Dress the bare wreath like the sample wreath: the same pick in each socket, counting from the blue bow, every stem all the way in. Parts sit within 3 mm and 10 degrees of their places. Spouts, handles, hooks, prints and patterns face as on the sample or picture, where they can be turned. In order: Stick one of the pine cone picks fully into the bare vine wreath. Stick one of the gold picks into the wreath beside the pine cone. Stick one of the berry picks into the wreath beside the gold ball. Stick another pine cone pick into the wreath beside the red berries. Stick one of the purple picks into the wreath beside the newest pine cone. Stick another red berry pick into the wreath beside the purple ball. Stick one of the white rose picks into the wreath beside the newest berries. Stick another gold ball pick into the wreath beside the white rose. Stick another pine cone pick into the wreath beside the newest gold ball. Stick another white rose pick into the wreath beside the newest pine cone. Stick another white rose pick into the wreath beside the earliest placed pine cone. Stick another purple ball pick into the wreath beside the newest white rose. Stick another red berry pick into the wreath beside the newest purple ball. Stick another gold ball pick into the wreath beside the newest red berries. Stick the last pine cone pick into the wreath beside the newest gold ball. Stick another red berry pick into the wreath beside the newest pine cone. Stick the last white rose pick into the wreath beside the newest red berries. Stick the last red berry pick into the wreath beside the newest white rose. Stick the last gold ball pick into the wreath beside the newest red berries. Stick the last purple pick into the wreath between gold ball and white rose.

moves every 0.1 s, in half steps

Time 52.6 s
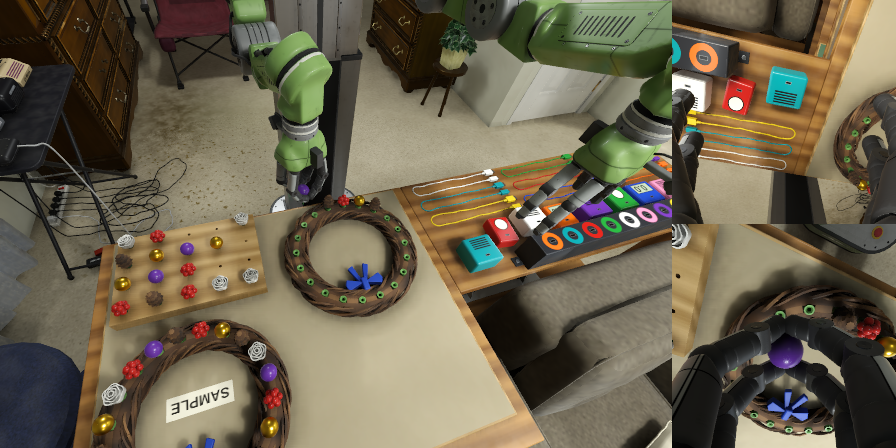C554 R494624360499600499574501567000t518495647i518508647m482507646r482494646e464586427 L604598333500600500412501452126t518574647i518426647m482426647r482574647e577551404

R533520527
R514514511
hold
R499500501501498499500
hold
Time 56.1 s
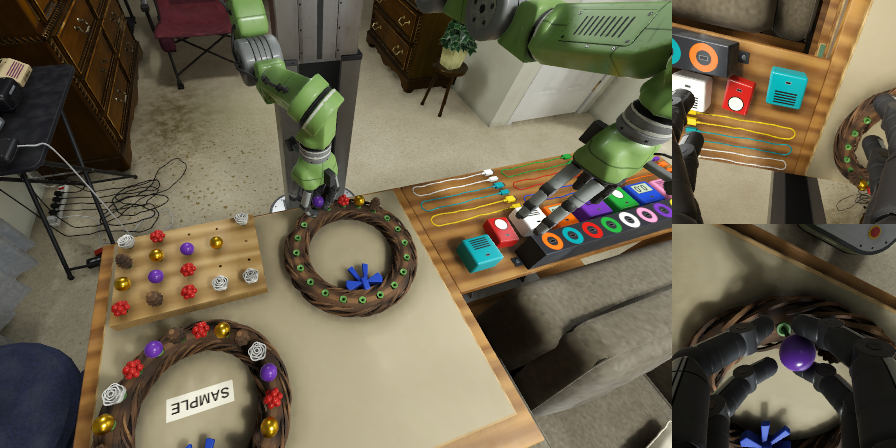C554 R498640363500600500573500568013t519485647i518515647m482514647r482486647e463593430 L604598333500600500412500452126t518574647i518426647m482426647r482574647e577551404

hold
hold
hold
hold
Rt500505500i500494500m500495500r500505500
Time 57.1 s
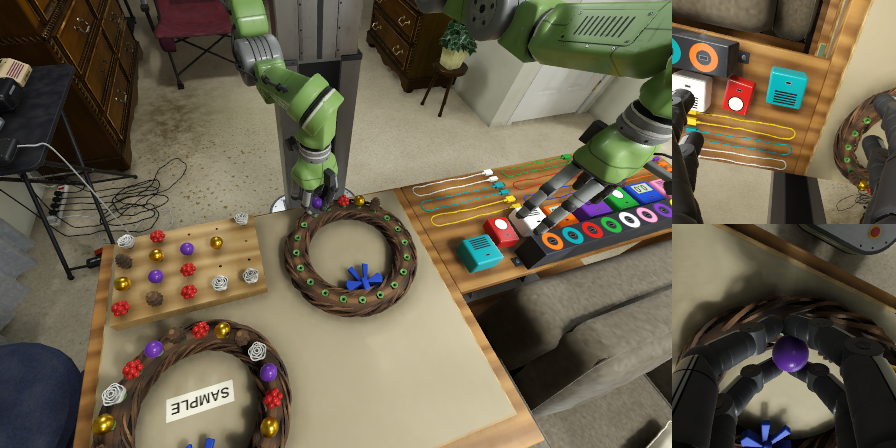C554 R498640363500600500573500568000t519493647i518507647m482508647r482493647e463593430 L604598333500600500412500452126t518574647i518426647m482426647r482574647e577551404

Rt500502499i500496498m500497498r500503498
Rt500505498i500493497m500493497r500506497
Ri500493497r500507497
Rr500506498
hold
Rm500494498r500506498
R499498501
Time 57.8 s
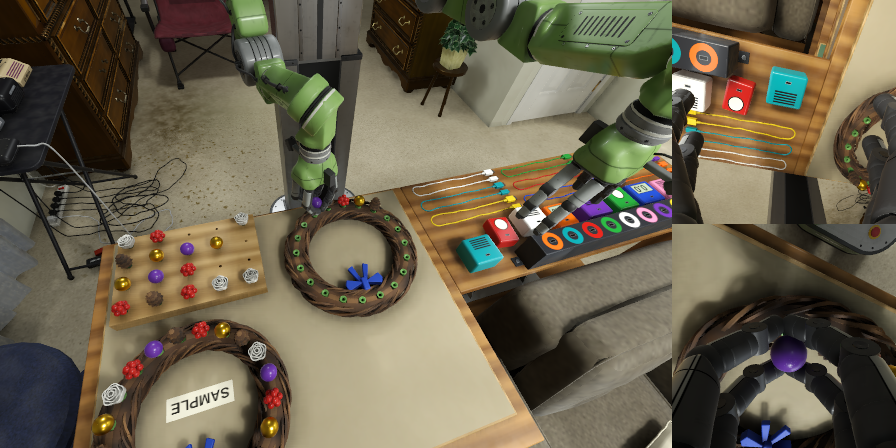C554 R498640363500600500573500568000t519494647i518506647m482507646r482494647e463593430 L604598333500600500412500452126t518574647i518426647m482426647r482574647e577551404

R499496501t500503498i500494497m500495498r500505498
R499494501t500503499i500495498r500504498
Rm500496498
Rt500503499i500496498
R500502503
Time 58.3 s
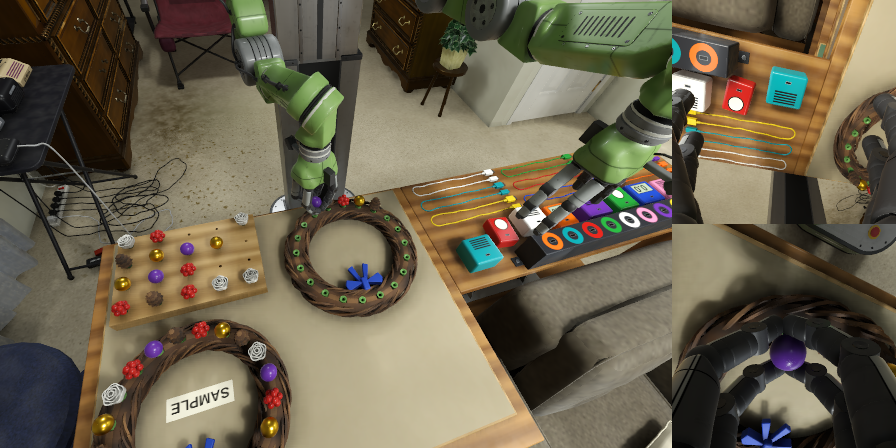C554 R498639363500600500573500568000t519493647i518506647m482507646r482494647e463593430 L604598333500600500412500452126t518574647i518426647m482426647r482574647e577551404

R500504503t500502498r500503498
Rt500499499i500500499m500500499r500500499
R499500501t500494500i500506500m500505500r500494500
Rt500491500i500510500m500509500r500491500
Ri500510500m500509500r500491500
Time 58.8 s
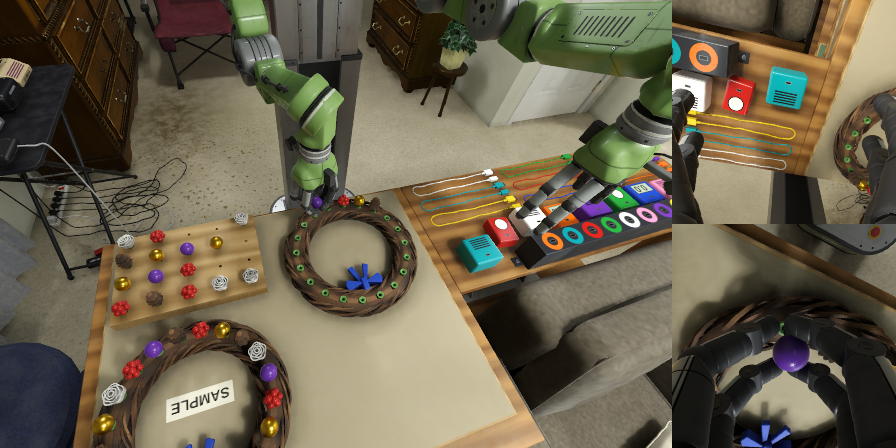C554 R498640363500600500573500568005t519488646i518510647m482510646r482490646e463593430 L604598333500600500412500452126t518574647i518426647m482426647r482574647e577551404

hold
Ri500503500
Rm500501500
Rt500501500i500499500m500499500r500500501
hold
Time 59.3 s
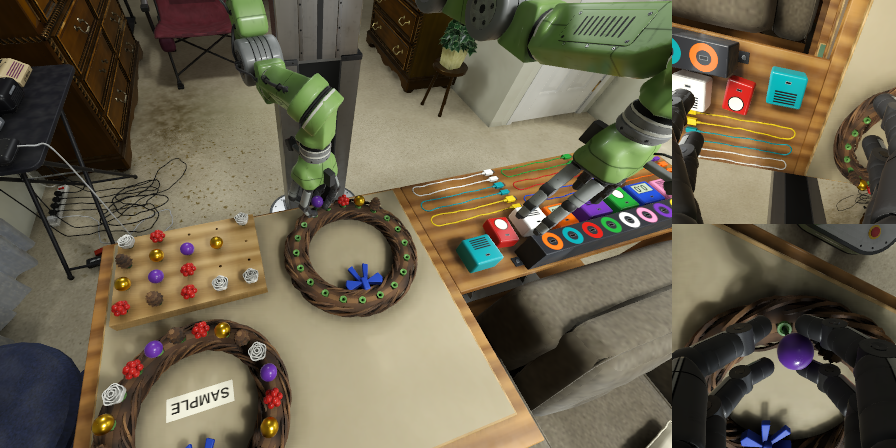C554 R498640363500600500573500568016t518484646i518516646m482516646r482484646e463593430 L604598333500600500412500452126t518574647i518426647m482426647r482574647e577551404

Rr500501500
hold
hold
R500494503
R500488503t500502500i500498500m500498500r500502500
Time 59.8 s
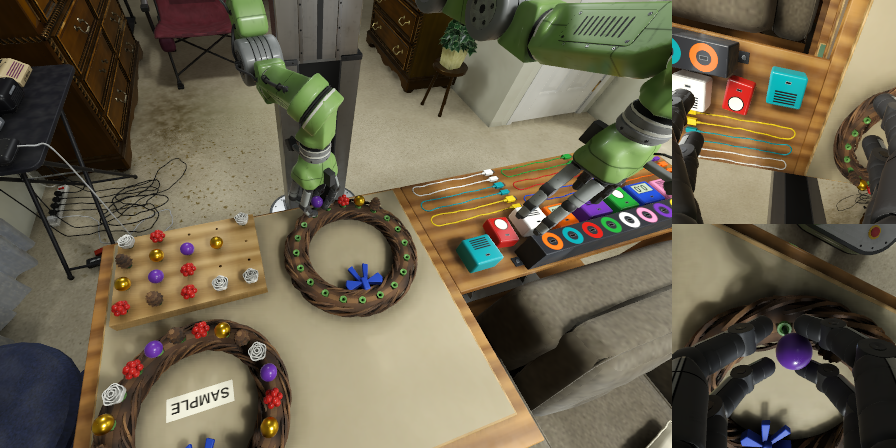C554 R498640363500600500573500568014t518485646i518515646m482515646r482485646e463593430 L604598333500600500412500452126t518574647i518426647m482426647r482574647e577551404

R500486503t500504500i500495500m500496500r500505500
R499488501t500504500
Rt500504500i500495500m500496500r500505500
Rt500504500i500495500m500496500r500505500
Rt500504500i500495500m500496500r500505500
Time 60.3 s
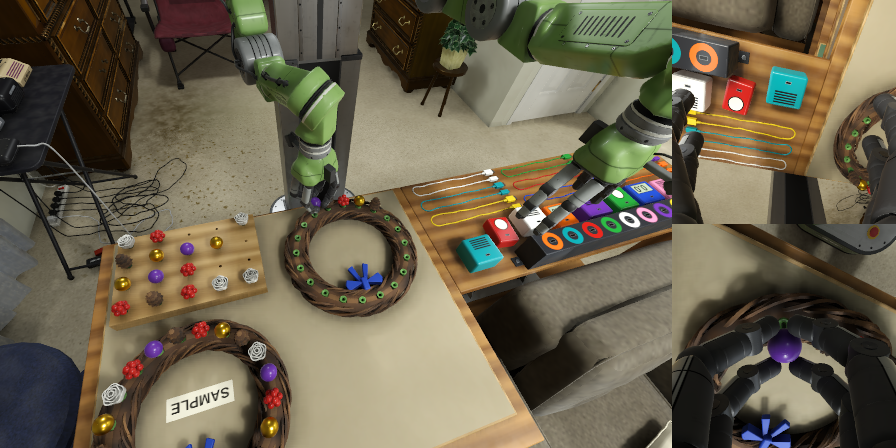C554 R498638364500600500573500568003t519490646i518510647m482511646r482490647e463593430 L604598333500600500412500452126t518574647i518426647m482426647r482574647e577551404

Rt500504500i500495500m500496500r500505500
R499502501t500501500i500498499m500499500r500502499
R499506501t500503498i500493496m500494497r500507496
R500508503t500503498
R500508503i500496498m500496498r500504498
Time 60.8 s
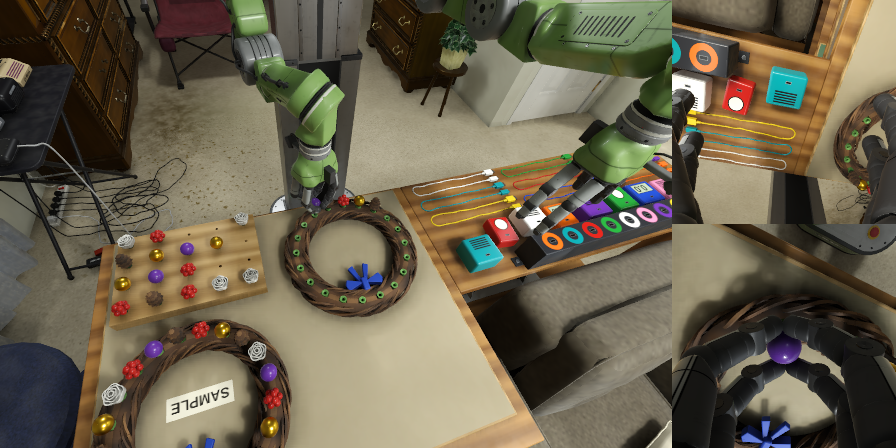C554 R498639364500600500573500568000t519492646i518507646m482508646r482494646e463593430 L604598333500600500412500452126t518574647i518426647m482426647r482574647e577551404

R499506501t500501500i500500501m500499500r500500501
Rt500499501i500502501m500502501r500498501
Rt500498501i500503501m500503501r500497501
R499502501t500497501i500503501m500503501r500497501
Rt500496500i500504500m500504500r500496500
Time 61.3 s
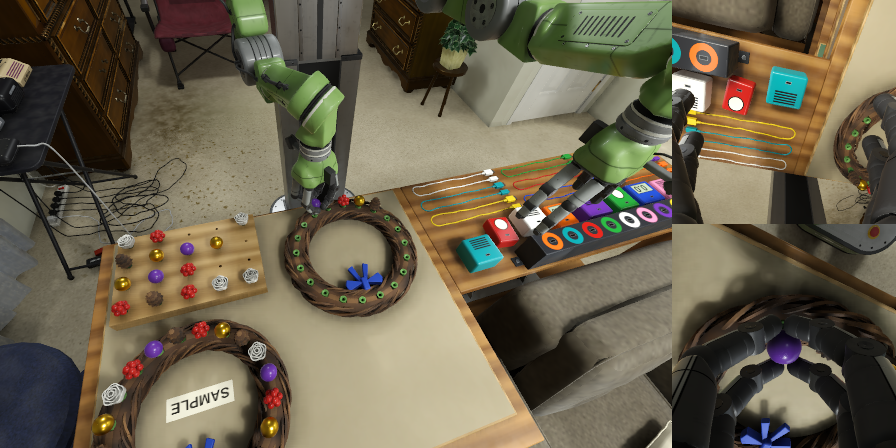C554 R498639364500600500573500568001t519491647i518509646m482510646r482492646e463593430 L604598333500600500412500452126t518574647i518426647m482426647r482574647e577551404

Rt500493500i500508500m500507500r500492500
Ri500508500m500505500r500492500
Ri500505500m500503500r500495500
hold
hold
Ri500499500r500501500
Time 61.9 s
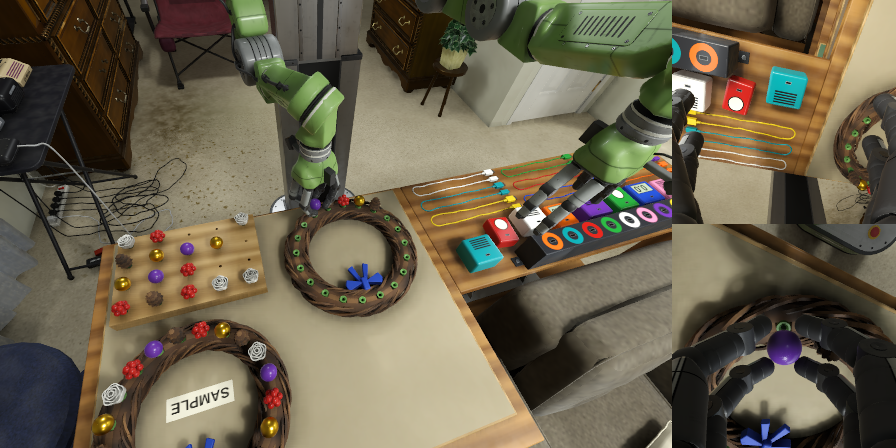C554 R498639364500600500573500568015t519484647i518516647m482516646r482485647e463593430 L604598333500600500412500452126t518574647i518426647m482426647r482574647e577551404

Rt500501500
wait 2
R499486501
R500472500t500503500i500497500m500498500r500503500
R508464492t500505500i500495500m500495500r500505500
R518468484t500505500
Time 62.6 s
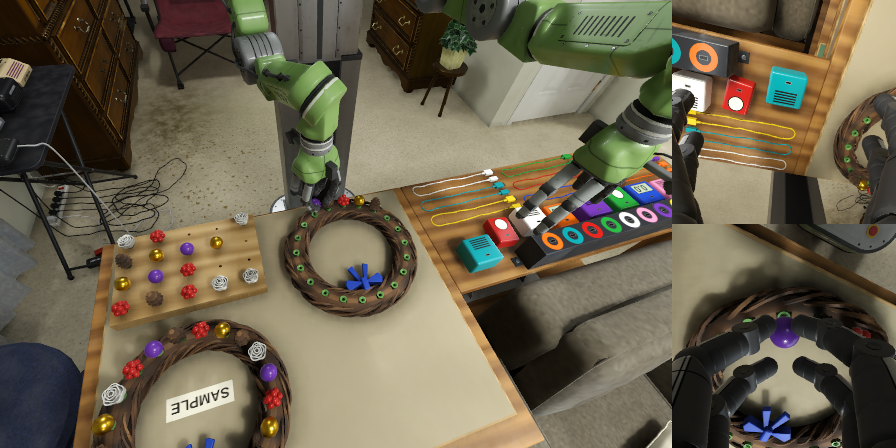C554 R500634362500600500573500568008t519488647i518512647m482513646r482488647e464592429 L604598333500600500412500452126t518574647i518426647m482426647r482574647e577551404

R517482486t500505500i500495500m500495500r500505500
R508498492t500505500i500495500m500495500r500505500
R501510499t500505500i500495500m500495500r500505500
R499514501t500504500i500495500m500495500r500505500
R497518503t499502499i500498499m500499499r500502499
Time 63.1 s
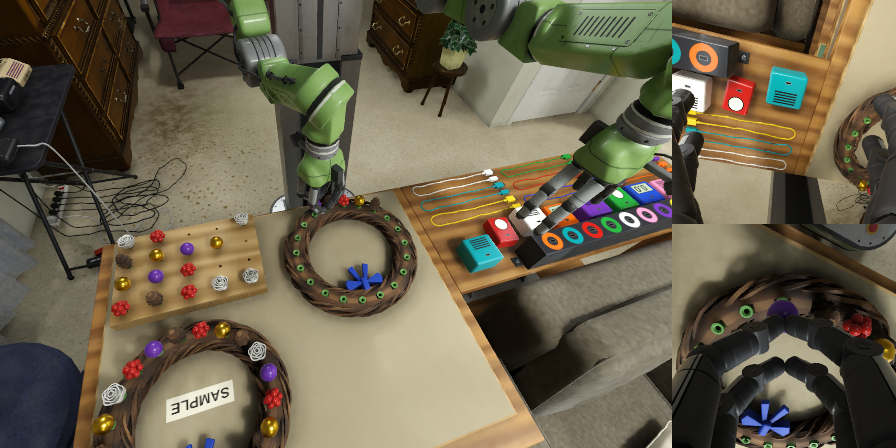C554 R502635360500600500573500568000t519494647i518508647m482507647r482493647e466591426 L604598333500600500412500452126t518574647i518426647m482426647r482574647e577551404

R497522503t499506497i500492497m500493497r500507497
R497524503t500510495i500487494m500488494r500512494
R499524501t500511495i500485493m500486494r500514493
R497522500
R497518503r500513494
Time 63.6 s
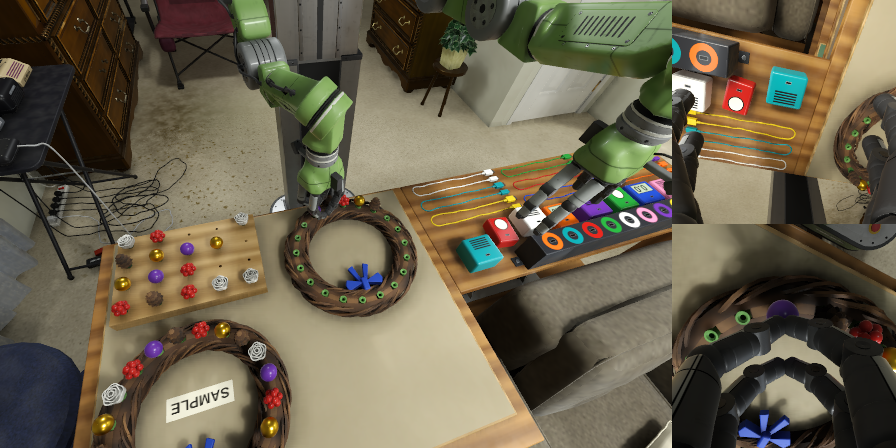C554 R501639360500600500573500568000t518495646i518507646m482506646r482495646e465593426 L604598333500600500412500452126t518574647i518426647m482426647r482574647e577551404

hold
hold
R497512503
hold
R496510504
R496496504
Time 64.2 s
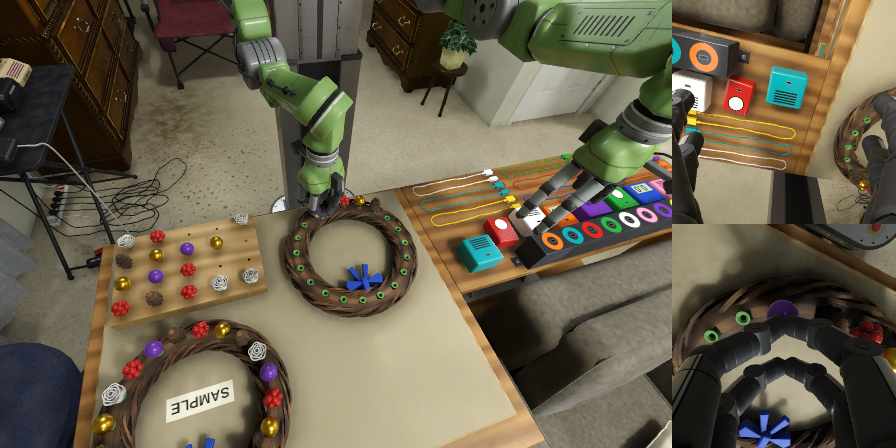C554 R501639360500600500573500568000t518495646i518507646m482506646r482495646e465593426 L604598333500600500412500452126t518574647i518426647m482426647r482574647e577551404

R493480501t500509496i500486494
R473464482499496499500t500504497i500492496m500493496r500507496
R450460465499492499500t500494499i500503499m500504499r500496499
R429474449500490500500t500487500i500510500m500511500r500488500
R416490439500490500500t500488501i500511501m500511501r500488501
